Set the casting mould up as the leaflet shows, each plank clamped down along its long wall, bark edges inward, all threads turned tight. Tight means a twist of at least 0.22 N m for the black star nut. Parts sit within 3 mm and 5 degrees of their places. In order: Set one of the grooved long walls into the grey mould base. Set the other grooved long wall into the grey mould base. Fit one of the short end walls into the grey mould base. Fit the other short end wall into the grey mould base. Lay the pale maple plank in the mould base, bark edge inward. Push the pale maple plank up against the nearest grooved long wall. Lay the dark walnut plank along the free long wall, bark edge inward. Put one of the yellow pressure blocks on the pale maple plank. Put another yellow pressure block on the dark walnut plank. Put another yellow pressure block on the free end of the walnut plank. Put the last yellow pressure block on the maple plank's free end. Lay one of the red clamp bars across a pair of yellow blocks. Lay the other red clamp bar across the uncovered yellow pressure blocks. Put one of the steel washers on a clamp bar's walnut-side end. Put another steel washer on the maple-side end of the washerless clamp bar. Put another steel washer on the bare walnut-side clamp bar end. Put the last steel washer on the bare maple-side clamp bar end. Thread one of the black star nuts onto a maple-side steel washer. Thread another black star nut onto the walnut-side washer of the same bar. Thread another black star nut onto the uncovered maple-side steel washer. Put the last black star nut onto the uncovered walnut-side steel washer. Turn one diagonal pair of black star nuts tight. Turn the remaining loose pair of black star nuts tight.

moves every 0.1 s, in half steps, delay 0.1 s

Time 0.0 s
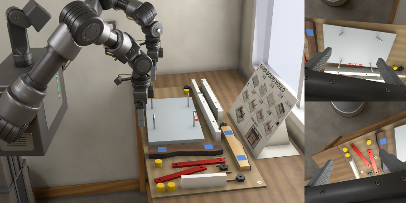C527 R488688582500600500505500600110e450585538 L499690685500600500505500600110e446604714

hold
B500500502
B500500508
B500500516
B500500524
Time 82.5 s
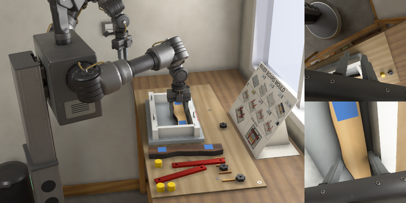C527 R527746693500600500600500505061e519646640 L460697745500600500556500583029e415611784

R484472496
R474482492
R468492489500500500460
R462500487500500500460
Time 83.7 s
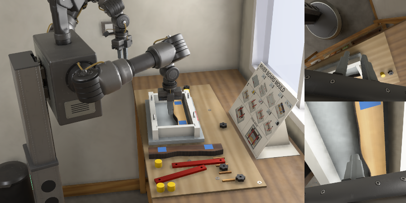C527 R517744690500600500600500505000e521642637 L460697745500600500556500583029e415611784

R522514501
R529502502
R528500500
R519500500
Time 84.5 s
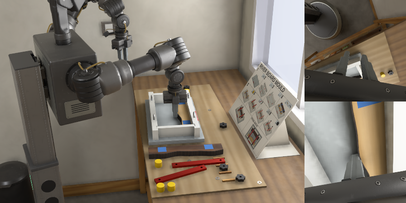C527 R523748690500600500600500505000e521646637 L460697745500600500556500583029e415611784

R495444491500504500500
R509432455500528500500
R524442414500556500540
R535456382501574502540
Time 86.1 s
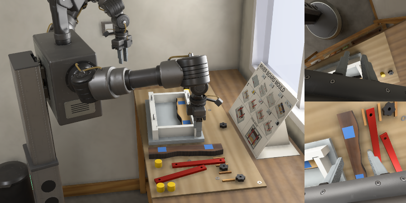C527 R543728620500600500505500400059e533636565 L460697745500600500556500583029e415611784

hold
R500500500500500500500
hold
hold
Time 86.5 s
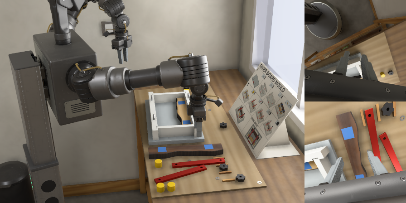C527 R543728620500600500505500400059e532636564 L460697745500600500556500583029e415611784

R483518503
R468540505
R451564508
R445576509
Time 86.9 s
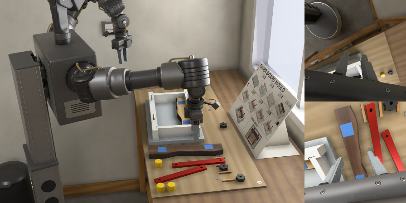C527 R539733620500600500505500400059e533638565 L460697745500600500556500583029e415611784

R451582508
R466578506e509550523
R482564501
R494544501
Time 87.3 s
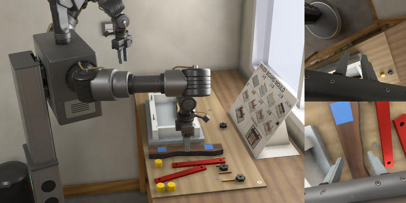C527 R531749622500600500505500400059e535648569 L460697745500600500556500583029e415611784

R497526499
R500508500
hold
hold
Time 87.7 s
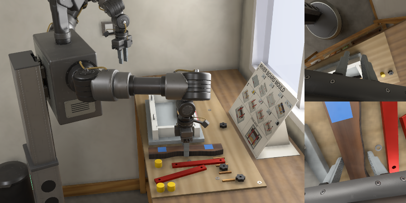C527 R530753622500600500505500400059e536652570 L460697745500600500556500583029e416611784

hold
R500500500500500500460
R500500500500500500460
R500500500500500500460
R500500500500500500460
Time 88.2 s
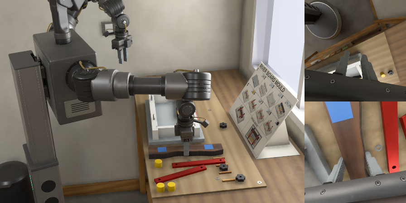C527 R530753622500600500505500400048e536652570 L460697745500600500556500583029e416611784

R500500500500500500490
R500500500500500500490
R500500500500500500490
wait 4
R498466501500498500500
R498430508500494500500
R493404539500478500500
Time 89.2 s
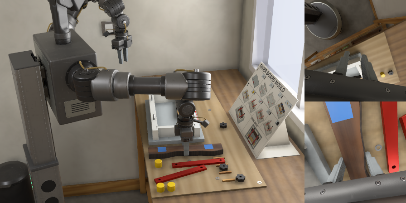C527 R530752622500600500505500400048e536651570 L460697745500600500556500583029e416611784

R484400572500462500500e498426564
R479404603500446500500e497424593
R479418614500440500500e491438607
R476440625500434500500e489456618
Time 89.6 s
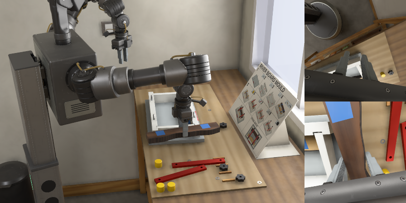C527 R528733633500600500528500404048e535638579 L460697744500600500556500583029e416611784

R476460628500430500500e482468627
R473478632500426500500e475478631
R473488635500426500500e466486631
R473492639502426499500e457492632
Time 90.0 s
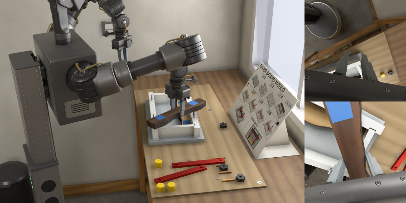C527 R523724659500600499569500427048e532630604 L460697745500600500556500583029e416611784

R474494641502426499500e448494628
R475494638502426499500e438496627
R475494631502428499500e429498621
R477494611502438499500e433498600
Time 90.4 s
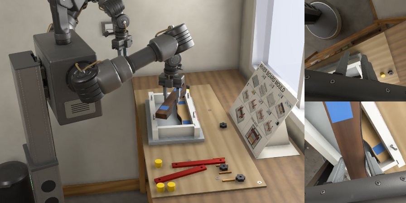C527 R518723686500600499595500470048e522629630 L460697745500600500556500583029e415611784

R483494585502452499500
R492496546502474499500
R500498519502490499500
hold
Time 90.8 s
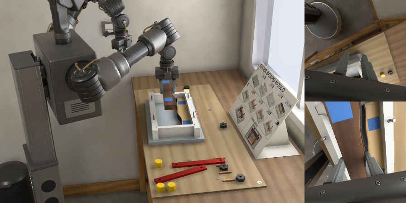C527 R514723703500600499600500503048e511629646 L460697745500600500556500583029e416611784

hold
R499498498500500500500
hold
hold
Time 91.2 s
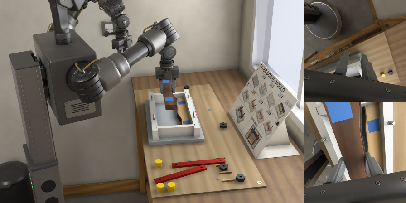C527 R515723704500600500600500505048e510630646 L460697745500600500556500583029e416611784

hold
R490516471
R478536443
R474550432501498502500
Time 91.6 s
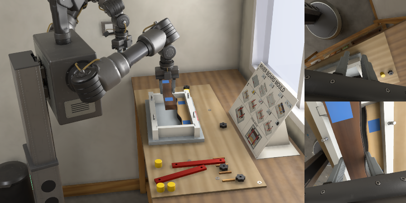C527 R514724703501600500600499505048e511630645 L460697745500600500556500583029e416611784

R478550443
R487538466
R493524488
R500514500
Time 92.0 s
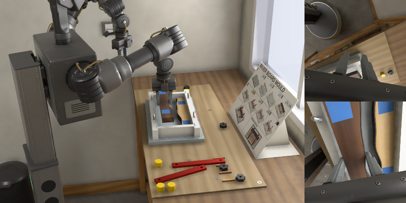C527 R510733692500600501600500506048e518634638 L460697744500600500556500583029e415611784

R498512501
R500514500
R502514499
R502510499
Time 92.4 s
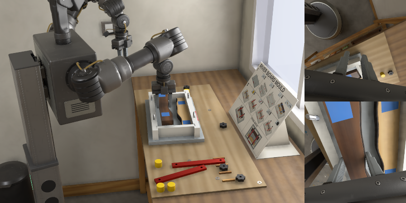C527 R510736692500600500600500506048e519637639 L460697745500600500556500583029e416611784

R499504498
hold
hold
hold
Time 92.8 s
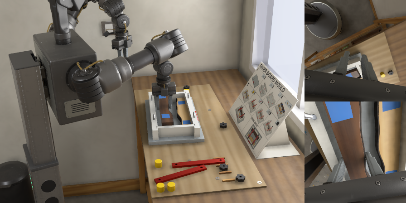C527 R510738692500600500600500506048e519638639 L460697745500600500556500583029e416611784

R500522500
R500544500
R500554500
R500542500
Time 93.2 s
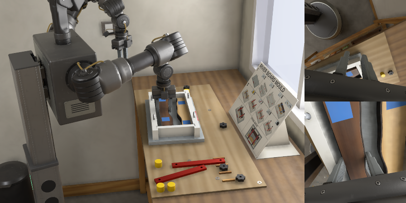C527 R510744692500600500600500506048e519641639 L460697745500600500556500583029e416611784

R500524500
hold
hold
hold
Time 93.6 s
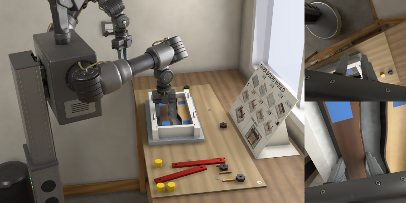C527 R510748692500600500600500506048e519645640 L460697745500600500556500583029e416611784

hold
R500500500500500500510
R500500500500500500504
hold
hold
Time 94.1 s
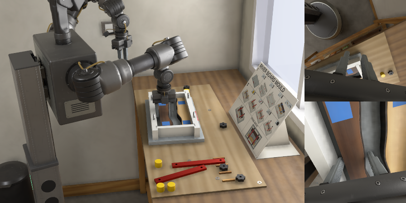C527 R510748692500600500600500506054e519646640 L460697745500600500556500583029e416611784

hold
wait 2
R500484500
R500470500
R506464499
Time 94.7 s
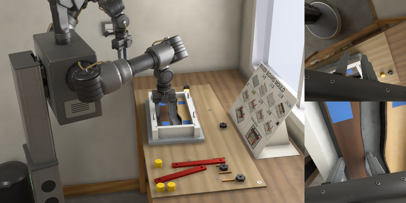C527 R510746692500600500600500506052e519645640 L460697745500600500556500583029e416611784

R511472496
R525482495
R531492493500500500460
R534500491500500500460
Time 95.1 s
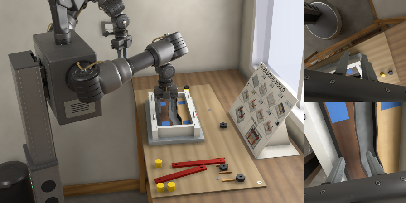C527 R513741691500600500600500506052e519641638 L460697745500600500556500583029e416611784

R533502492500500500460
R525502495
R514502496500500500464
R506504499
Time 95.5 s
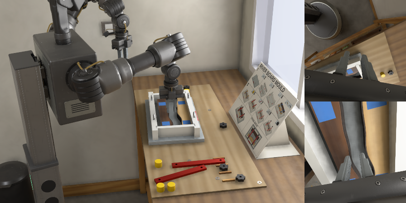C527 R518742690500600500600500506015e521641637 L460697745500600500556500583029e416611784

R502510499
R499524498
R496536498
R487530498
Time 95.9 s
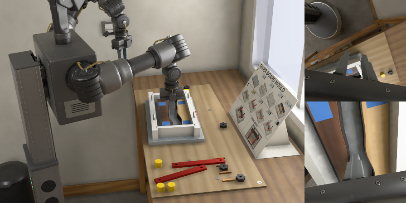C527 R519745690500600500600500506000e521643637 L460697745500600500556500583029e416611784

R477516500
R472502500
R471500498
R483498499
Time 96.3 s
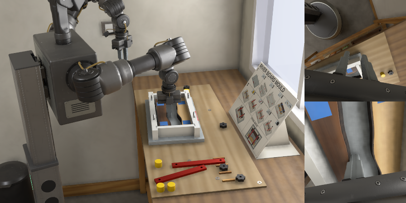C527 R515748690500600500600500506000e521646637 L460697745500600500556500583029e416611784

hold
hold
R500500500
hold
R500484500e495480503
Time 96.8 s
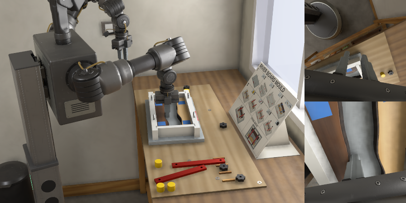C527 R513748690500600500600500506000e521645638 L460697745500600500556500583029e416611784

R504458500e495460499
R508432479e507444473
R508422439
R511422401
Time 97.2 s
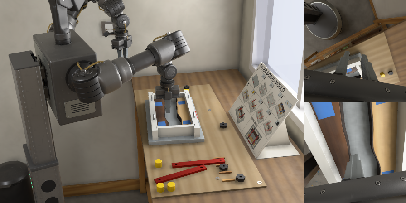C527 R514739688500600500600500506000e521639636 L460697745500600500556500583029e415611784

R513426381
R513432376
R511434377
R509436378
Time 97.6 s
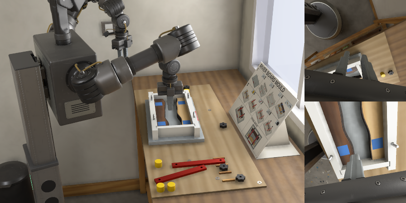C527 R517725665500600501600500506000e527626615 L460697744500600500556500583029e415611784

R511436377e501444372
R513436376
R512436375
R512436375
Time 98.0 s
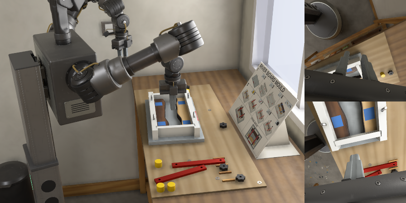C527 R519712641500600501600500506000e528616589 L460697745500600500556500583029e415611784

R511436377
R509440390e458472378
R508452407
R506466436
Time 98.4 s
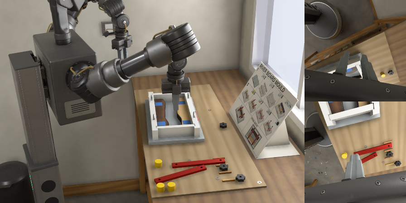C527 R521700618500600501600500506000e522610562 L460697745500600500556500583029e415611784

hold
R502496492
hold
hold
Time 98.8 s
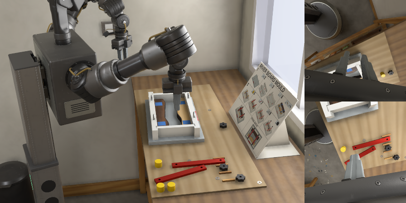C527 R521697612500600500600500506000e518609553 L460697745500600500556500583029e415611784

B500500499
B498500493
R500500500 B495500481
R499500498 B492500466
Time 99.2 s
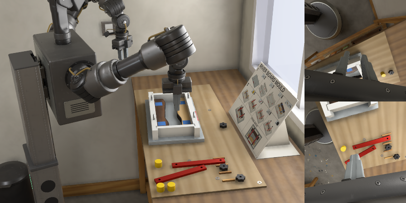C527 R521697611500600500600500505000e518609553 L461697744500600500557500582029e416611784

R498500497500502500500 L500498496 B489500452
B486501442
R499500494 L501498495 B484501434
B483501429
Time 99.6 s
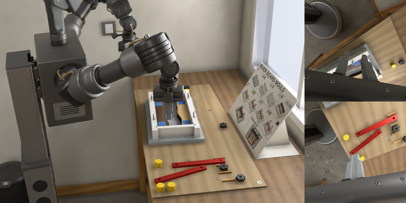C527 R511697591499600500599501489000e502609537 L471697732500600500568500573029e431611779

B482501425
B482501424
B482501425
B483501430
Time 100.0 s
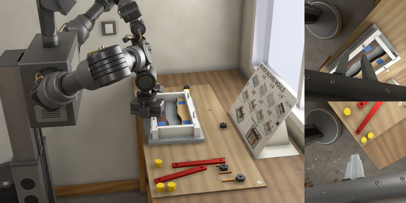C527 R493697568500600500595501470000e470609514 L482697714500600500581500558029e454611766

B484501437
B487501447
B490501459
L500502504 B494500473
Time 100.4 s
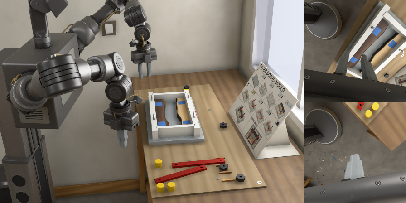C527 R472697550500600500588500453000e439609501 L488697694500600500591500542029e471611751

R505500504 B497500487
R505500504 L500502504
L502500503
hold
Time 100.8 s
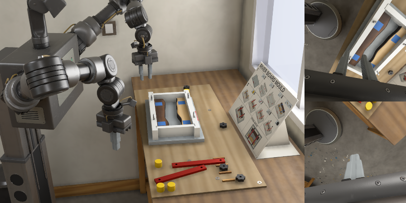C527 R466697546500600500586500448000e431609499 L489697690500600500593500537029e475611747

hold
hold
L517514525500500500512e495510515
L539528554500498500500e486514527
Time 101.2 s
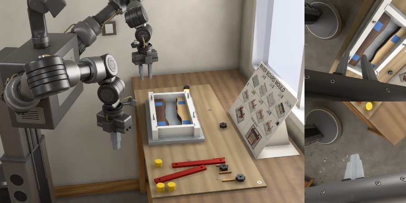C527 R466697546500600500586500448000e431609499 L489697690500600500593500537029e475611747

L560544583500496500500e482530543
L571550597e484544547
L575556604500496500500e488554547
L576556606502496499500
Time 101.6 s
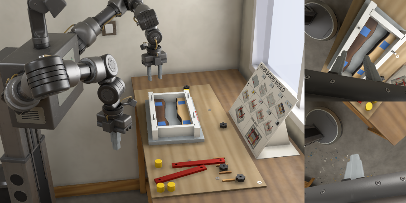C527 R466697546500600500586500448000e431609499 L502705706500600499592501539041e472617755

L577556603
L576556606502496499500
L578556605
L576556606501496497500
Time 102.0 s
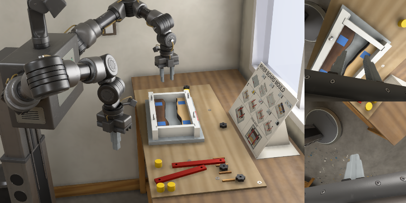C527 R466697546500600500586500448000e431609499 L517716726499600500591501542041e471626761

L577554603501496497500
L578554605e530552487
L580554604502496499500e540564477
L577554599e548564463
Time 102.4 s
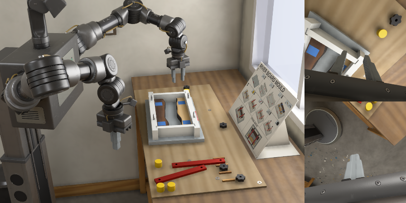C527 R466697546500600500586500448000e431609499 L532727747499600500590501544041e475635760

L566548584501496497500e548560455
L552536565501498497500e544554453
L529520534
L512508512
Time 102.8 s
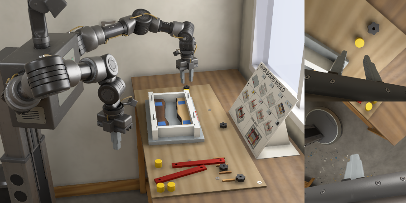C527 R467697546500600500586500448000e431609499 L543736763500600500589501546041e484647752

L503500501
hold
hold
L498522508
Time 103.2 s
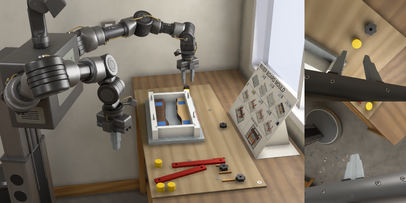C527 R466697546500600500586500448000e431609499 L544736763500600500589500545041e486649750

L495546515
L491568517
L494574513
L497564506
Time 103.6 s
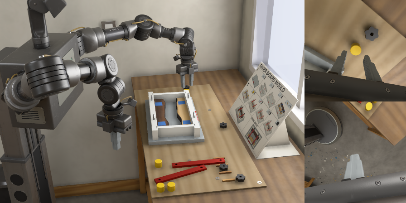C527 R466697546500600500586500448000e431609499 L543746766500600500589500545041e486654750

L498546504
L500522500
hold
hold
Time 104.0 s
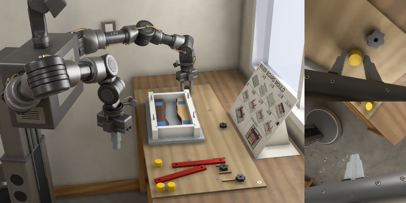C527 R466697546500600500586500448000e431609499 L543754767500600500589500545041e487661749

hold
L500500500
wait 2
L502500499
hold
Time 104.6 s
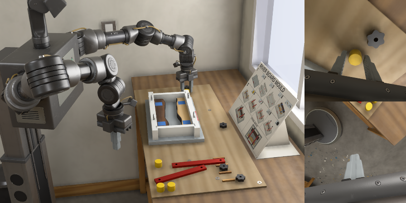C527 R466697546500600500586500448000e431609499 L543754767500600500589500546041e487661749

hold
hold
L500500500500500500460
hold
hold
